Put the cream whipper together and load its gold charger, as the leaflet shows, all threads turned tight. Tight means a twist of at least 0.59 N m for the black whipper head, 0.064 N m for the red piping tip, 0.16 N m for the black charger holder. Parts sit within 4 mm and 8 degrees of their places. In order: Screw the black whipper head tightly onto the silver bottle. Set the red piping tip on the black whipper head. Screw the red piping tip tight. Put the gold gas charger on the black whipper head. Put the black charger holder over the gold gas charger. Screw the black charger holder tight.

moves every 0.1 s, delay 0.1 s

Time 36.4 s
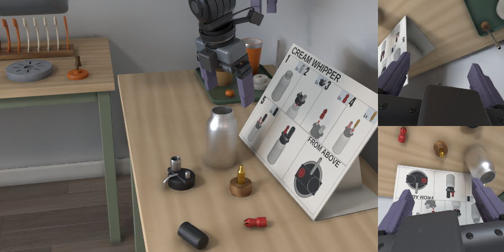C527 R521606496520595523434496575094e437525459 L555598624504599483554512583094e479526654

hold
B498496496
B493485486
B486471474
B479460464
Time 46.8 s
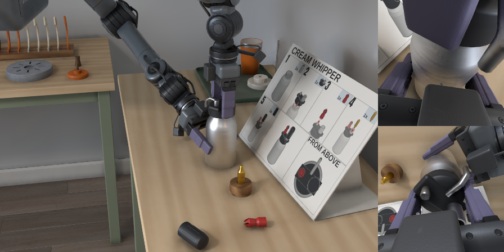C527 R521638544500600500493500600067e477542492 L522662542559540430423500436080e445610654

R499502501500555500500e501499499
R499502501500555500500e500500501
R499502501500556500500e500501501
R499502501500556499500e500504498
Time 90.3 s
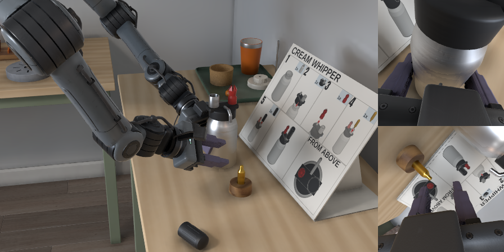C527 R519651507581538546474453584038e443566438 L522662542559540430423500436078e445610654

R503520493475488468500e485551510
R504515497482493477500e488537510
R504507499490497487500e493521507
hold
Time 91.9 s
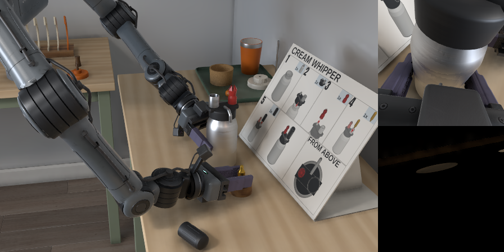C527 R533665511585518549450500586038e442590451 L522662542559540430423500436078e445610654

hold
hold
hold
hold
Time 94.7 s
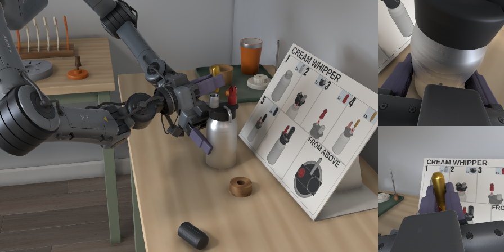C527 R518615543585483549549493413017e429598447 L522662542559540430423500436078e445610654

R499502501
R500501500500500500500
hold
hold
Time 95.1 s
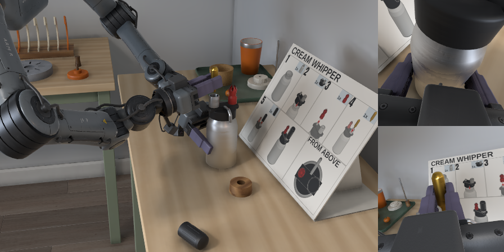C527 R518616543585482549550500414017e429599448 L522662542559540430423500436078e445610654

R501503500
R501507500
R500509500
R500510500
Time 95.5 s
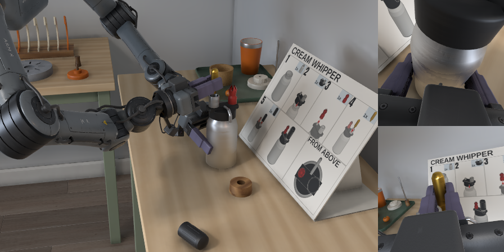C527 R518618543585482549550500414017e429600449 L522662542559540430423500436078e445610654

R500509500
R500507500500500500510
R500504499500500500506
hold
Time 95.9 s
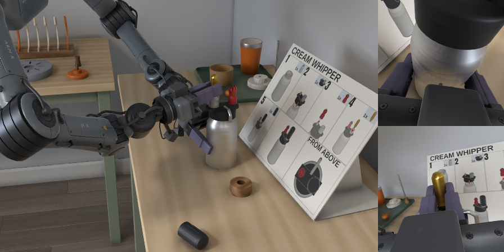C527 R518622543585482549550500414017e428601450 L522662542559540430423500436078e445610654

hold
hold
hold
hold
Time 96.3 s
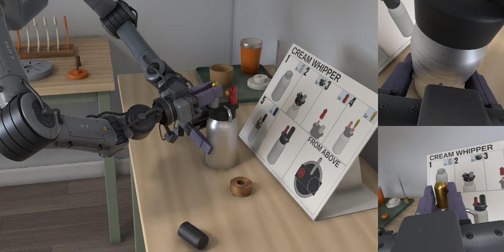C527 R518622543585482549550500414023e428601450 L522662542559540430423500436078e445610654

hold
R493498495499501500500
R486496489495502500531
R484493477485505500500
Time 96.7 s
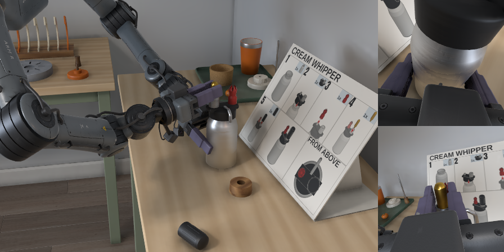C527 R516621542585482549549499413023e426599447 L522662542559540430423500436078e445610654

R487489465474508500500e488467466
R495488457463510501500e489457463
R503490453457510503500
R506495450455507505500
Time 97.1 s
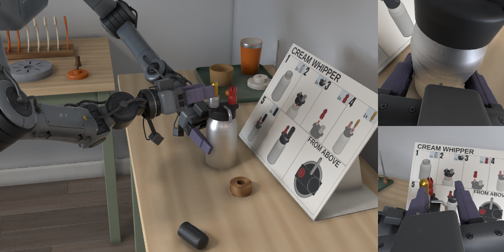C527 R512617526591504541539460417054e421583432 L522662543559540430423500436078e445610654

R505501448454504507500
R502509448455501510500
R499516449456499512500
R497523451457496514500
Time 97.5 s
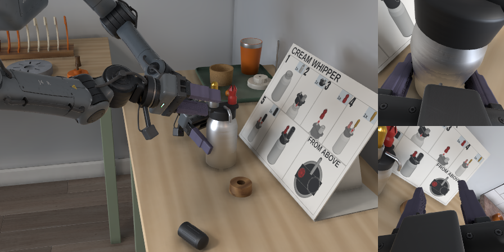C527 R513619503590538522544420459054e413565423 L522662543559540430423500436078e445610654

R494530454458493517500
R490535457460491520500
R487539460462489523500e519495503
R486542463465487525500
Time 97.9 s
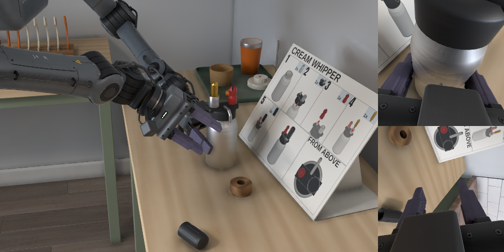C527 R510632483575566498566426517054e415560423 L522662543559540430423500436078e445610654

R485544466467486527500
R483546470471486530500
R484545474475487530500
R488536481482491524500
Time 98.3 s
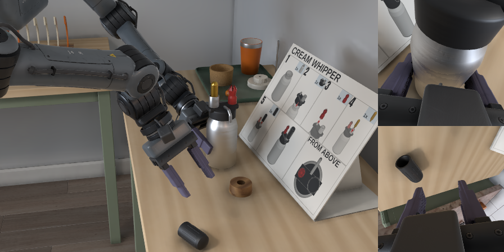C527 R503651468546585474578475557054e431565430 L522662542559540430423500436078e445610654

R492526489489495517500
R496514495495498509500
hold
hold
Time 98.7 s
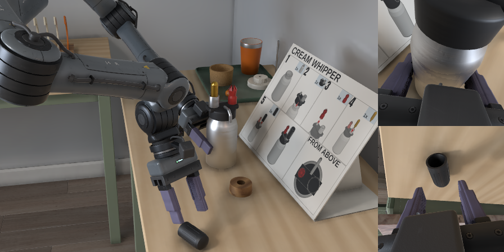C527 R500660464530588464576500565054e437568435 L522662542559540430423500436078e445610654

R500501501500500500500
R501502501
R503508498
R506516494
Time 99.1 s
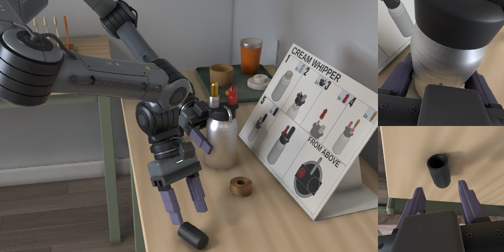C527 R501660464530588464576500565054e438569435 L522662542559540430423500436078e445610654

R508522492500499500500
R508524491
R507519492
R505512495
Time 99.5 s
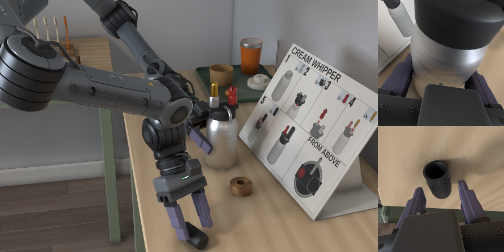C527 R504670460530588464576501565054e438572436 L522662542559540430423500436078e445610654

R502506498
R500502499
hold
R500499500500500500474
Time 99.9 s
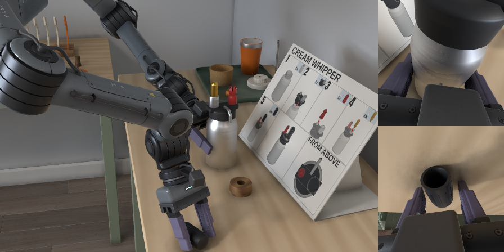C527 R505672459531588464575500566054e438573436 L522662542559540430423500436078e445610654

hold
hold
hold
hold
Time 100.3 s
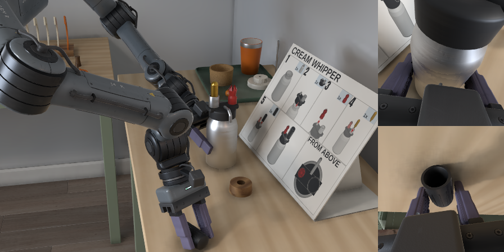C527 R505672459531588464575500566034e438572436 L522662542559540430423500436078e445610654

hold
hold
R501500500500500500493
hold
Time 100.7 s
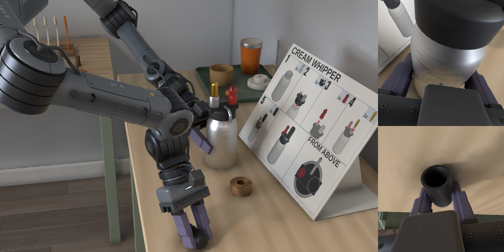C527 R505672459530588464575500566034e438572436 L522662542559540430423500436078e445610654

hold
hold
hold
hold
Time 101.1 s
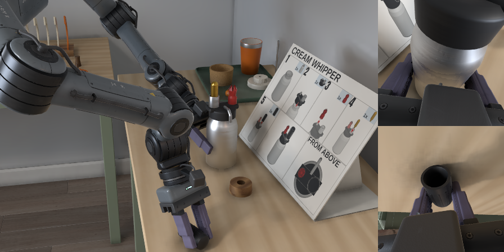C527 R505672459530588464575500566034e438572436 L522662542559540430423500436078e445610654

hold
R500489502501497498500e496491494
R502477506503493495500
R506463515506485488500
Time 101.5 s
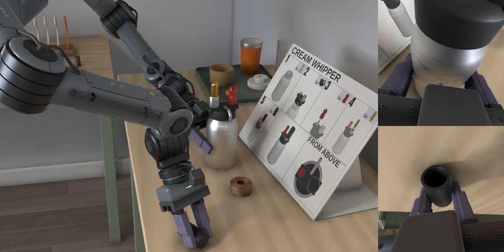C527 R505669460534588467573498568034e435569434 L522662542559540430423500436078e445610654

R508452527508477482500
R509447537509472478500
R511447544509471475500
R511447547507471473500
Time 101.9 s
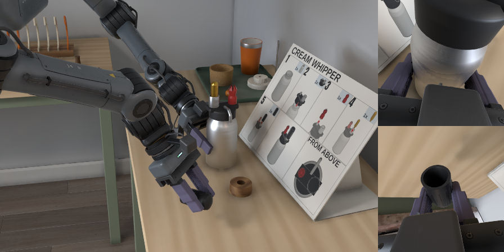C527 R509648473564577494542473587034e416560423 L522662542559540430423500436078e445610654

R510448549506472471500
R510450551506474469500
R508452553505475467500
R507454555504477466500e516518508
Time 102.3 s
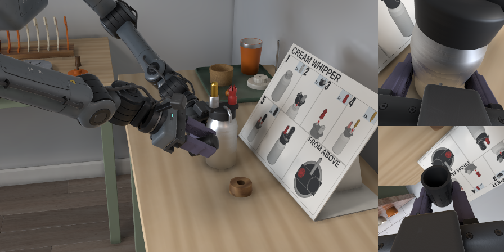C527 R513626495585543530489458590034e411561422 L522662542559540430424500436078e445610654

R507458556504479465500e527524513
R507461559505481464500
R505466560505483463500
R503473560506485463500
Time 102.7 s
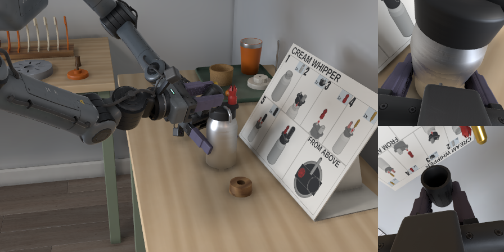C527 R516608520582495558444471577034e425574430 L522662542559540430424500436078e445610654

R502481558506488465500
R501491544505491472500
R501499528504495482500e522525534
R500502513502498491500
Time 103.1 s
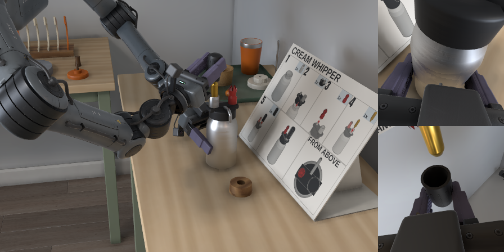C527 R516602541560456567424498565034e438590447 L522662542559540430423500436078e445610654

R500501504
hold
hold
R501504500
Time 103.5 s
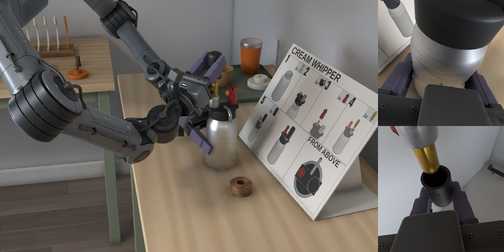C527 R516602543557453568424501565034e439591449 L522662542559540430423500436078e445610654

R501508499
R500515499
R500520500
R500521500
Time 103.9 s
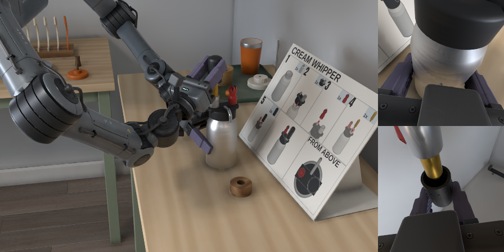C527 R516607543557453568424500564034e439594451 L522662542559540430423500436078e445610654

R500519500
R499515500500500501500
R500512500
R500509500
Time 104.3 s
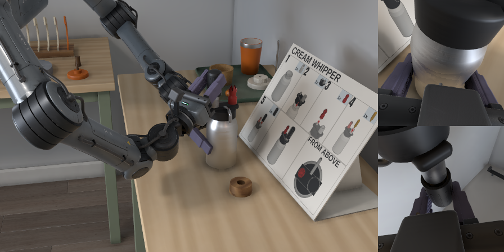C527 R516615543557453568424500565034e438598454 L522662542559540430423500436078e445610654

R500506500
hold
hold
R500501500500500500510
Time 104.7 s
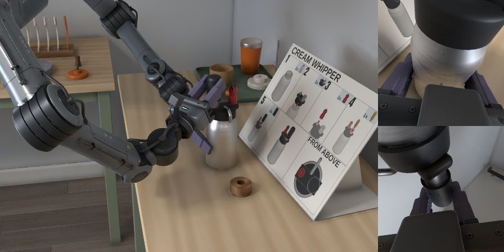C527 R516617543557453568424500564034e438599455 L522662542559540430423500436078e445610654

hold
hold
hold
hold
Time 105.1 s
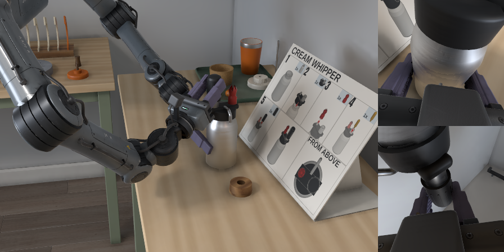C527 R516617543557453568424500564038e438599455 L522662542559540430423500436078e445610654

hold
R501500500499500501500
R501501500493500507500
R502501501485500513500
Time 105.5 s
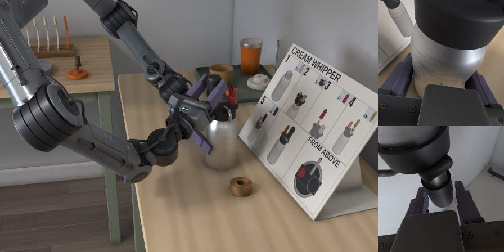C527 R517617543558456568424500564044e438596452 L522662542559540430423500436078e445610654

R502502500478499518500
R500503501474499521500
R499503501473499522500e501443470
R499504501473499523500
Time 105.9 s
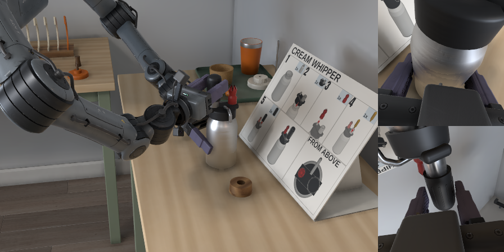C527 R517618544564498577423500564044e438574437 L522662543559540430423500436078e445610654

R500504500473499523500
R498504499472499523500
R498503499472496522500
R499503499472493521500
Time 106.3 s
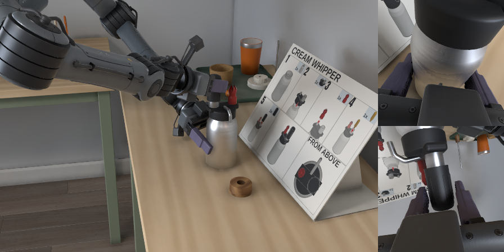C527 R516619544555549568422499563044e444555436 L522662543559540430423500436078e445610654

R499503498472489520500
R499503498471485518500e543459545
R498502498471482516500
R498502499471479514500
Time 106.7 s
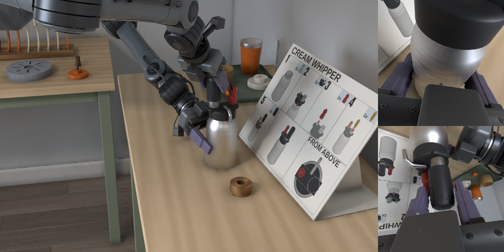C527 R516620543526585546412501548044e461538453 L522662542559540430423500436078e445610654

R497502499471475512500
R497501500472471509500
R498501500477464504500
R499501500483458501500
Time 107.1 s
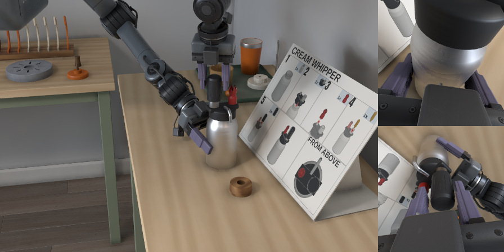C527 R515620542502599511400501509044e472526481 L522662542559540430423500436078e445610654

R499501500491452500500e502481530
R500501501498447500500
R500501500500446500500
R499501501500448500500
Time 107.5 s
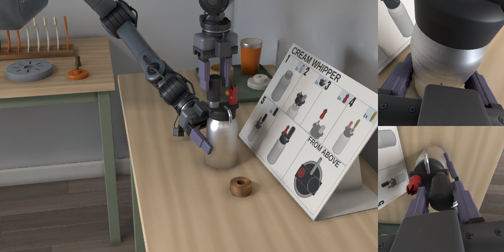C527 R515621541500600500421500438044e472519490 L522662542559540430423500436078e445609654

R499500502500457501500
R500500502500467500500e493477518
R500500501501475500484e488466528
R500499499500487500500
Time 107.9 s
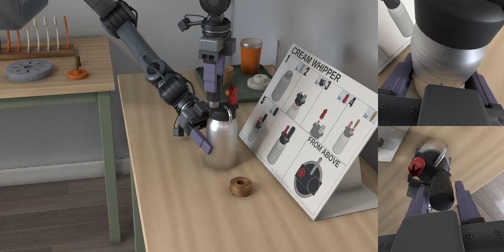C527 R515621542500600500471500404044e469509498 L522662542559540430423500436078e445610654

R500499499500497500500
R500500500
hold
hold
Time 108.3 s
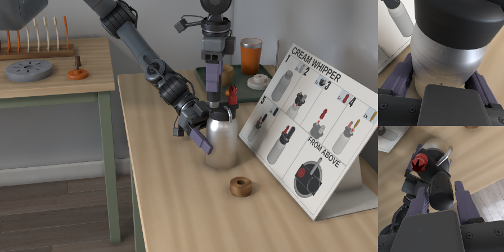C527 R515621542500600500477500403034e469507499 L522662542559540430423500436078e445610654

hold
hold
R500500500500500500493
hold
R500500500500500500504
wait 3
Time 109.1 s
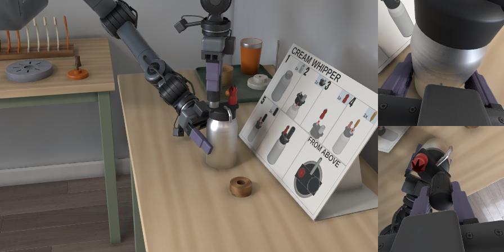C527 R515621542500600500477500403034e469507499 L522662542559540430423500436078e445610654

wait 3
R500500500500525500500
R500501500500550500500
R500501500500558500500e507519483
R500501500500559500500
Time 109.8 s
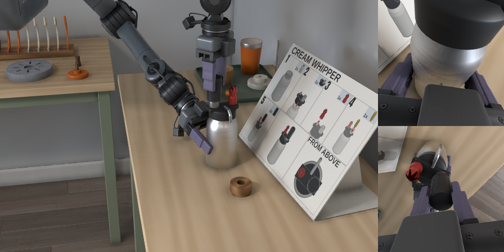C527 R515621542500600500427500432034e470512494 L522662542559540430423500436078e445609654

R500501499500559500500
R500501499500559500500
R500501500500559500500
R500500500500559500500
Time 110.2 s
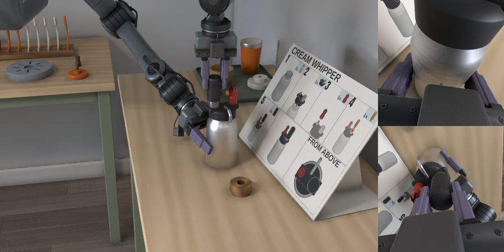C527 R515621542500600500401500515034e473520489 L522662542559540430423500436078e445609654

R500500499500559500500
R500500499500559500500e502510496
R500500500499559500500
R500501500499558500500
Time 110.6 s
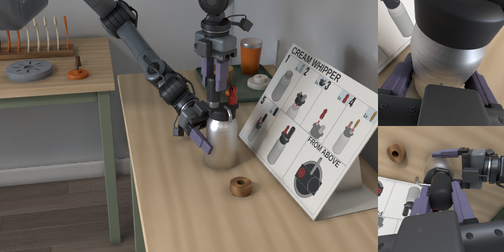C527 R515621542500600500451500587034e474525486 L522662542559540430423500436078e445610654

R500501500499559500500e502510498
R500501499500559500500e500499501
R500501500500559500500e500498502
R500501500499559500500e500499502
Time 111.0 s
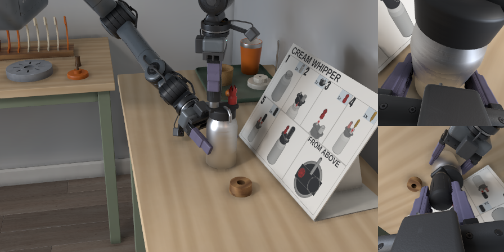C527 R515621542500600500537500593034e474527486 L522662542559540430423500436078e445609654

R500501500499559500500e500499502
R500501500500558500500e500500500
R500501500500559500500e500500500
R500501500500559501500e501502502
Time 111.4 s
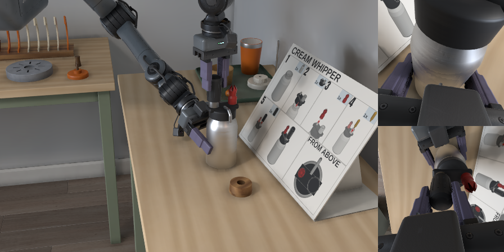C527 R515621542500600500596500529034e474527486 L522662542559540430423500436078e445610654

R500501500500559501500e500499501
R500501500500559500500e500500500
R500501500499559500500e500500501
R500501500500559500500e501503501
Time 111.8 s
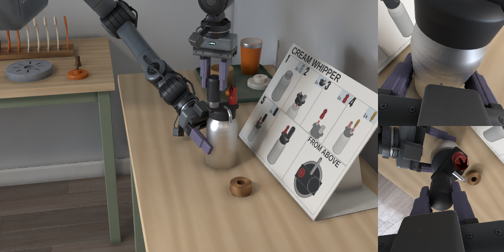C527 R515621542500600500582500443034e474527486 L522662542559540430423500436078e445610654

R500501500500559500500e500501499
R500501500500559500500
R500501500500559500500e502510499
R500501500500555500510
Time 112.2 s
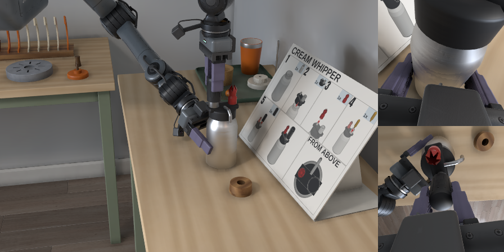C527 R515621542500600500507500400034e474529485 L522662542559540430423500436078e445610654

R500500500500534500500
hold
R500500500500502500500
hold
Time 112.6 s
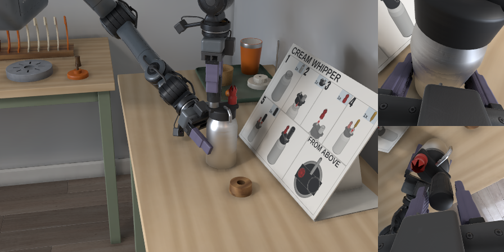C527 R515621542500600500476500403044e474531485 L522662542559540430423500436078e445610654

R500500500
R500500500500495500500
R500500500500476500500
R500500500500456500500e499489504
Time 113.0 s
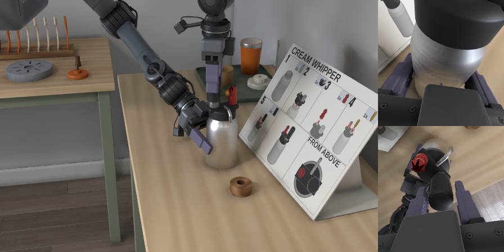C527 R515621542500600500492500400044e474531485 L522662542559540430423500436078e445610654

R501500500500447500500
R501500500500445501500
R500499500500445501500e498487506
R500499500501445500500
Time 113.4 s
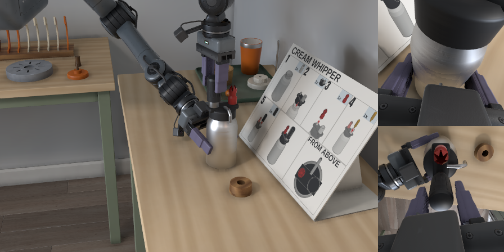C527 R515621542499600500568500426044e474525487 L522662542559540430423500436078e445609654

R500500500501445500500e497485506
R500500500500445500500
R500499500500445500500
R500500500500444500500e496485509
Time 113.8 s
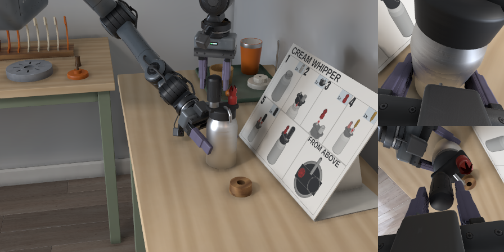C527 R515621542499600500600501501044e472519490 L522662542559540430423500436078e445610654

R500500500500444500500e497489506
R500500500501445500500
R500500500501445500500e500499500
R500500500500445500500e501503498
